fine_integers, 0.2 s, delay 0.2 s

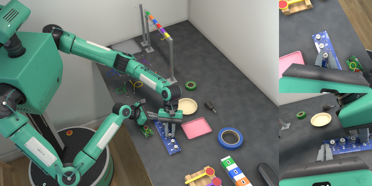R 654 44 28, 66 43 -62, 54 -84 0, 4. L 743 -54 32, 3 -50 -86, -100 -4 0, 18. Camera 898 -802 1146, -24 65 -73, 97 24 -11
65449,4449,2755,-25182,-7440,-12207,445,74311,-5397,3217,19707,-18874,5387,1849

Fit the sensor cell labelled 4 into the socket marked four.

65464,4449,2753,-25185,-7437,-12221,0,74297,-5347,2318,19757,-18883,5308,0
